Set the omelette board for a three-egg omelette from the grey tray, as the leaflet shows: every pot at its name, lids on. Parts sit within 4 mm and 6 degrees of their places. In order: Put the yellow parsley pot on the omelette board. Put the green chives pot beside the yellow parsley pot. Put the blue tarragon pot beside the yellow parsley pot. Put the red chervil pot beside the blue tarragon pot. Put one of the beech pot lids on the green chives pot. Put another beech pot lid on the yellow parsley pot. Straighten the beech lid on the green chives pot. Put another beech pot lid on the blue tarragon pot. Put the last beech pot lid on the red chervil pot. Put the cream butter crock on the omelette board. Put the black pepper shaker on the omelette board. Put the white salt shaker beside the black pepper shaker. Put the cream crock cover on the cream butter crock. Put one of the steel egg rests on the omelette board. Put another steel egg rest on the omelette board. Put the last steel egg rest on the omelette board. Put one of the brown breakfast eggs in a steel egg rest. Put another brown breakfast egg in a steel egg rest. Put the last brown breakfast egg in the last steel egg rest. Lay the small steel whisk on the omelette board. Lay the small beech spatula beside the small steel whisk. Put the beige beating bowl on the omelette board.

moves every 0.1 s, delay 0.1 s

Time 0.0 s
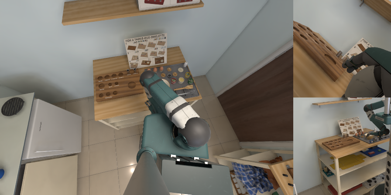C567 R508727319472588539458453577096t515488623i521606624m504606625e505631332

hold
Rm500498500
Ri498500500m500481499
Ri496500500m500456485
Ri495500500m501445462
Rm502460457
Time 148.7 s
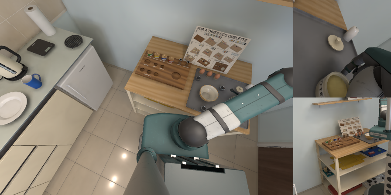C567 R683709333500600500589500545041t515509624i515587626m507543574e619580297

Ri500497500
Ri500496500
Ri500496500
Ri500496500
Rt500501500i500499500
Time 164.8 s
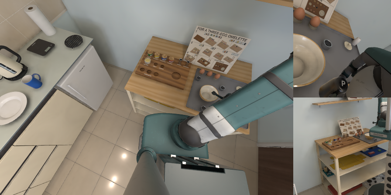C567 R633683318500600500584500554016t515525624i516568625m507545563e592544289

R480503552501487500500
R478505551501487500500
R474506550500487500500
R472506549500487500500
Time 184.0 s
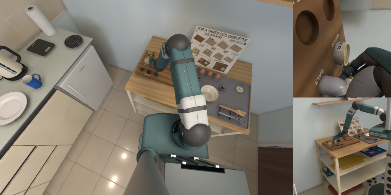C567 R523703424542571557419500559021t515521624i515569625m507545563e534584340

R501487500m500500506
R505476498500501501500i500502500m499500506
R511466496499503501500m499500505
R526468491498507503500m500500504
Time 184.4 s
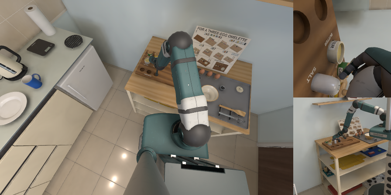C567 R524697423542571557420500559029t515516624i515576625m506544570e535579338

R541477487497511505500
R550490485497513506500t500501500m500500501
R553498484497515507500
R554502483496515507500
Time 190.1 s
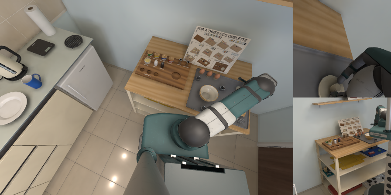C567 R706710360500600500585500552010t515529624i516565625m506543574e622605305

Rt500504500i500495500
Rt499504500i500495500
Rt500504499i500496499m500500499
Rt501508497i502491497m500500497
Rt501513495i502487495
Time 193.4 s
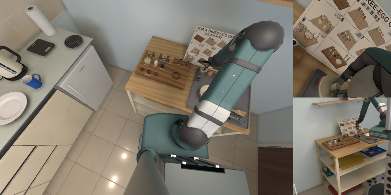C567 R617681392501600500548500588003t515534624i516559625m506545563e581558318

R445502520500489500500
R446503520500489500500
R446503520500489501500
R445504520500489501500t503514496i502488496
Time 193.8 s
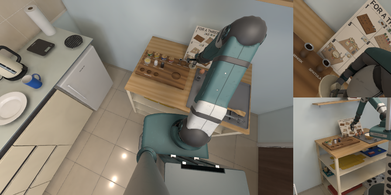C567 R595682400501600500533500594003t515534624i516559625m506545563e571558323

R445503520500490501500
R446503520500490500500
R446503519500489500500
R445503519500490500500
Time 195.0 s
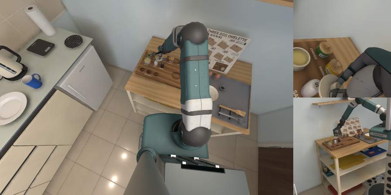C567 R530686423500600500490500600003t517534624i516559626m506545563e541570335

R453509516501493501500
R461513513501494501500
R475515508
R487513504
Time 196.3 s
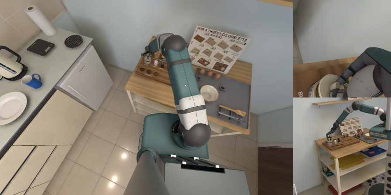C567 R505695432500600500477500597003t516534624i516559626m506545563e530585340

R501506500
R500505500
R500505500
R500505499
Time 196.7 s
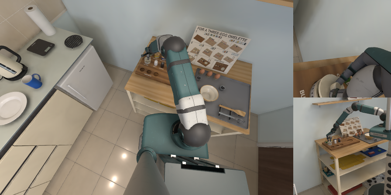C567 R505697432500600500477500597003t516534624i516559626m506545563e530587340

R500506499t500513496i502487495
R500505500
hold
hold
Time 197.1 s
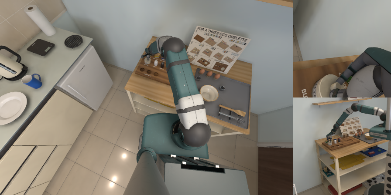C567 R505700432500600500477500597003t516534624i516559625m506545563e530589341

Rt500512496
Rt500506498i500494498
R501500500t500499500i500501500
R501499500t500498500i500502500
R500498500t500496500i500504500
Rt500488500i500511500m500499503
R500498500t500478500i500522500m500500504
R500494500t500482500i500518500m500498507
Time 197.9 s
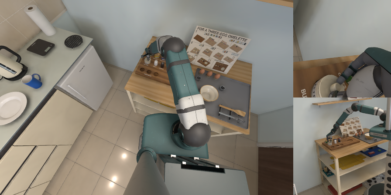C567 R505699432500600500477500597012t516528624i516565625m506545563e530588341

R502488499i499510500m500499507
R509480496500501500500m500500506
R519476492500503500500m500501504
R532483485500505500500
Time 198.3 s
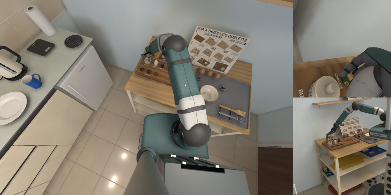C567 R507694431500600500477500597037t516511624i515583626m506543572e531584339

R544494481500507500500
R549499479500508500500
R550500478500508500500
R551500478499508500500
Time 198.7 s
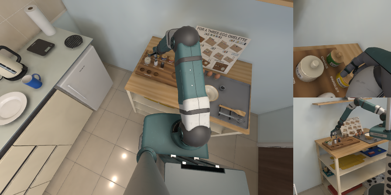C567 R523690424500600500487500599038t516510624i515583626m506544574e539573336

R552500478499508500500
R551500479499509500500
R551500478500509500500
R552500478500509500500
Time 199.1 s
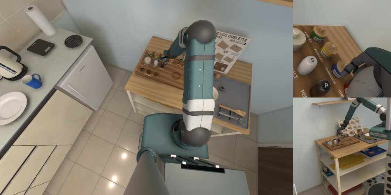C567 R544690415500600500500500600038t516510624i515583626m506544574e548567333

R552500478499510500500
R552500478499510500500
R552500478500510499500
R552500478500510499500
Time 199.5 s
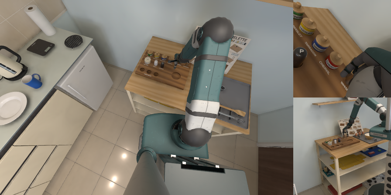C567 R565690406500600500514500599038t516510624i515583626m506544574e559563330

R552500477500511500500
R552500477499511500500
R552500478499511500500
R552500478500511500500
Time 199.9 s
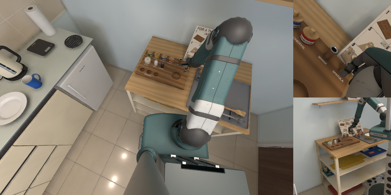C567 R586690396500600500530500595038t516510624i515583626m506544574e569561326

R552500477500511499500
R552499477500511499500
R551499477500511500500
R552500477500511500500
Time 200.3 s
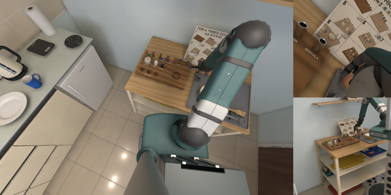C567 R605690388500600500543500590038t516510624i515583626m506544574e579560322

R552500477500511500500
R551500477500510500500
R551500477500510499500
R552500476500510499500
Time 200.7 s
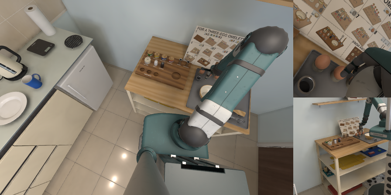C567 R629690378500600500559500581038t516510624i515583626m506544574e589561316

R552500476500510500500
R551501476500510500500
R550502477500510500500
R544506479500508500500
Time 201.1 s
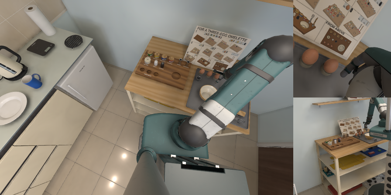C567 R648690370500600500569500572038t516510624i515583626m506544574e598564311

R537510483500506499500
R524513488500504499500
R512513493
R504508497500501500500
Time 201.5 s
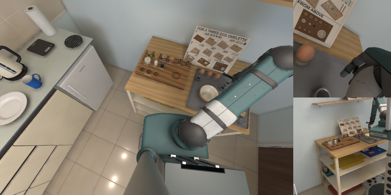C567 R665694362500600500577500564038t516510624i515583626m506544574e606570308

hold
hold
R500504499
R500510500
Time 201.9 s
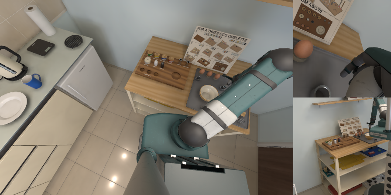C567 R667696361500600500578500563038t516510624i515583626m506544574e607572308

R500518500
R500523500
R500522500
R499519500
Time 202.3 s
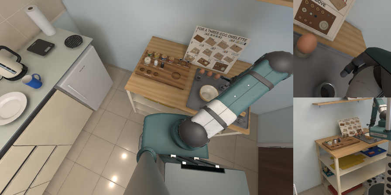C567 R667703361500600500578500563038t516510624i515583626m506544574e609577310

R499514500
R500509500
R500505500
hold
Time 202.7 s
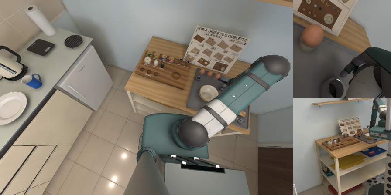C567 R667709361500600500578500563038t516510624i515583626m506544574e611582311

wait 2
Rt499505500i500496500
hold
Rt500505500i500496500
Rt500504500i500495500
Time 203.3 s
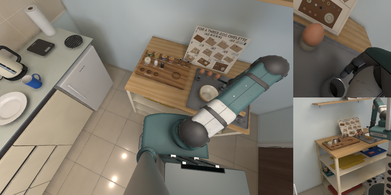C567 R667710361500600500578500563034t515513624i515580626m506544574e611582311

Rt500504500i500495500
Rt500504500i500494500
Rt500504500i500493500
Rt500504500i500493500
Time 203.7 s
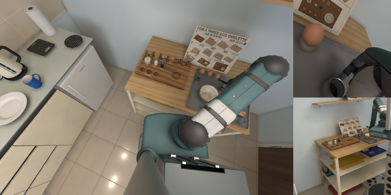C567 R667710361500600500578500563026t515518625i515574626m506544574e611582311

Rt500501499i500497499
Rt501505499i501494498m500500499
Rt501510498i502491497m500500497
Rt501512498i502490498
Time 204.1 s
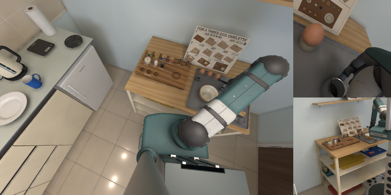C567 R667710361500600500578500563024t515518624i515571625m507544574e611582311

Ri501491498m500500497
Rm500500497
Ri500490498m500500497
Rm500500497
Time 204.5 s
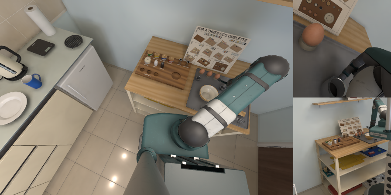C567 R667710361500600500578500563023t515519624i516571625m507544570e611582311

hold
R500496500m500500497
R500489500
R496479501500499500500m500500497
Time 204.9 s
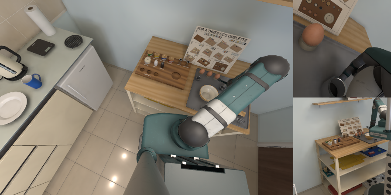C567 R667709361500600500578500563023t515520624i515571625m507544566e611582311

R488471503500498500500
R476469507500496500500
R461476511500494500500
R452481514500492500500
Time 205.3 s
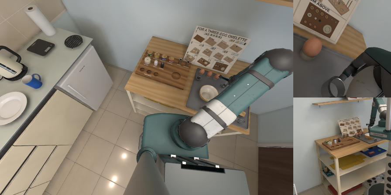C567 R661699363500600500576500565023t515520624i515571625m507544563e606572310

R448483515499491500500
R447484515499490501500
R447486515500490501500
R446488516500490501500t499510498i502490498m500501499
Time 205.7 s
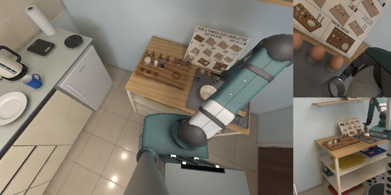C567 R641691368500600500567500575023t515520624i515571625m507544563e595562312

R446491517500489501500
R445494517500489500500
R444496517500489500500
R444498516500488501500
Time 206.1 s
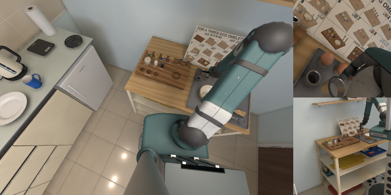C567 R621687374500600500556500583023t514520624i515571625m507545563e584556315

R444500516500488501500
R444501517500488501500
R444503517500488501500
R444504516500487500500t501510499
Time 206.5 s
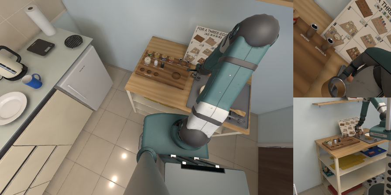C567 R595686381500600500538500592023t514520624i515571625m507545562e573554318

R444505515500487500500
R444506515500488501500
R444507516500488501500
R444508516500488501500
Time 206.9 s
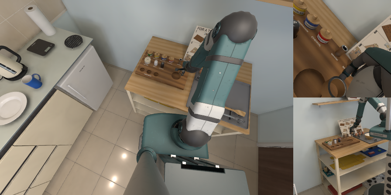C567 R573689387500600499521501598023t514520624i515571625m507545562e563555323

R444508515501488500500
R444508515501488500500
R444508515500489501500
R445507515500489501500
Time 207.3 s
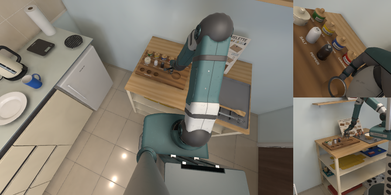C567 R550692393501600500503500600023t514520624i515571625m507545562e551559328

R444507515500489500500
R444507515500489500500
R445508514501490501500t502510498
R445508514501490501500
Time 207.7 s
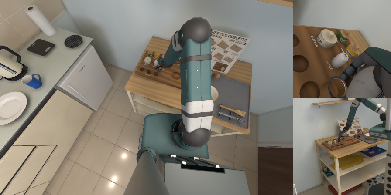C567 R527695400501600499486501599023t514520624i515571625m507545562e540565331

R445507514500490500500
R448507513500491500500
R454506512501493501500
R463505509501495501500
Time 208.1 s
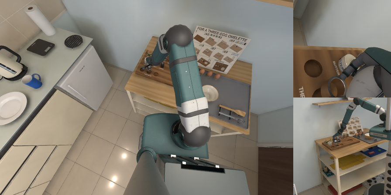C567 R505699406501600499472501596023t516520624i515571625m507545562e529572333

R474503506500496501500
R484501503
hold
hold
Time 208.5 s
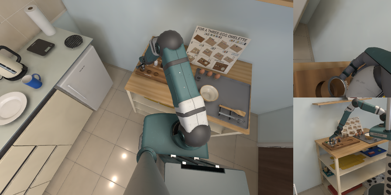C567 R493700409500600499467501594023t516520624i515571625m507545562e523576334

R500500500
hold
R500501500
R500503500
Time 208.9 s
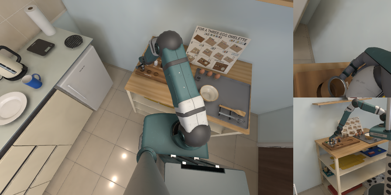C567 R492701409500600500467500594023t516520624i515571625m507545562e523577334

R500505500
R500505500
R500506500
R500506500
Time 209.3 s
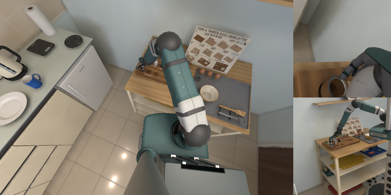C567 R492703409500600500467500594023t516520624i515571625m507545562e523578335

R501506500
R501505500
R500505500
R500505500
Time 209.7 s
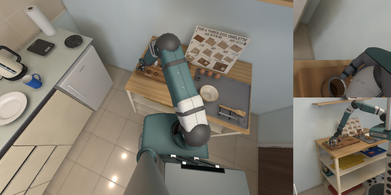C567 R492705409500600500467500594023t516520624i515571625m507545562e523580335

R500506500
R500504500
hold
hold
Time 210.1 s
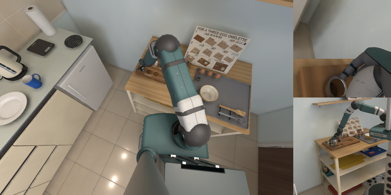C567 R492707409500600500467500594023t516520624i515571625m507545562e522582336

Rt500507499i501494499
R500499500t500502500i500498500
Rt500498500i500502500
R500497500t500496500i500503500
R501493500t500493500i500507500m500500501
R502487500t500491500i500510500m500499505
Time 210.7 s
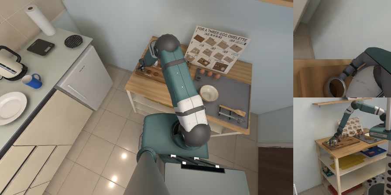C567 R492706409500600500467500594028t516517624i515574625m507545562e522581336

R509480498500501500500t500495500m500498507
R518475496500502499500m500498508
R534481494500504499500m500500506
R546491492500506499500m500501504
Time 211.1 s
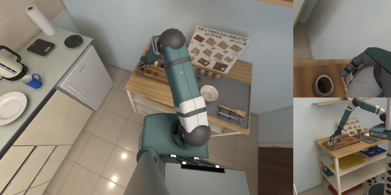C567 R498698408501600500469500595037t515510624i515583625m507543571e525574334

R552496491500507499500
R553497491500507498500
R554497491500508498500m500500501
R554497491500508498500
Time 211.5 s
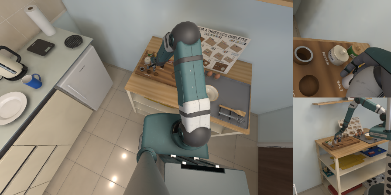C567 R519696404502600501479500598038t516510624i515583625m507544573e535568332

R554497491500508498500
R554497491500508498500
R555497490500509498500
R555497490500509498500
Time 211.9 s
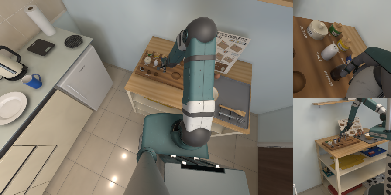C567 R542694400505600501491500600038t516510624i515583625m507544574e545564331

R555497491500509498500
R555496491500509498500
R555497490500509498500
R555497490500509498500
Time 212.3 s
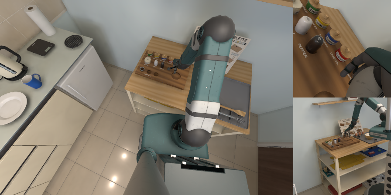C567 R564693396507600500504500600038t516510624i515583625m507544574e557561329

R555497491499509498500
R554496491499509498500
R555496490500509498500
R555497490500509498500
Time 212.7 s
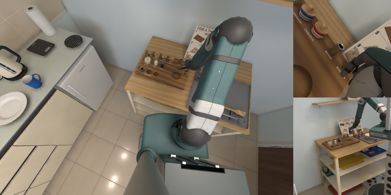C567 R586692392509600498518500598038t516510624i515583625m507544574e567560326

R555498490499509498500
R553499490499509499500
R547503491500508498500
R539508492500506498500
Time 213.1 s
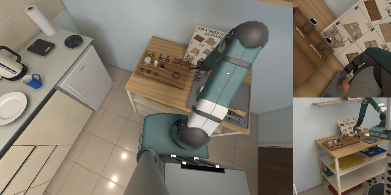C567 R606691389510599497529500596038t516510624i515583625m507544574e578561323

R526512494
R514512497500502499500
R506508498
hold
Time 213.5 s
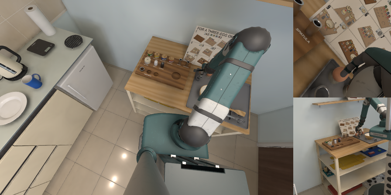C567 R618696387511599496535500594038t516510624i515583625m507544574e584566323

hold
R500500500
R500501500
R500505500
R501510499
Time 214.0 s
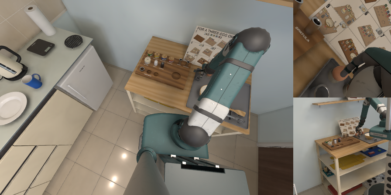C567 R618696387512599496535500594038t516510624i515583625m507544574e585566324

R503517499
R504522499
R502523499
R501519500500500500500
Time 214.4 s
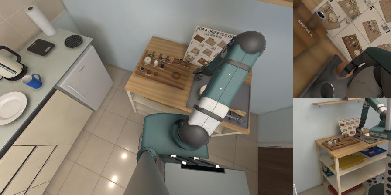C567 R619701387512599496535500594038t516510624i515583625m507544574e587572326

R500513500
R500509500
R500505500
hold
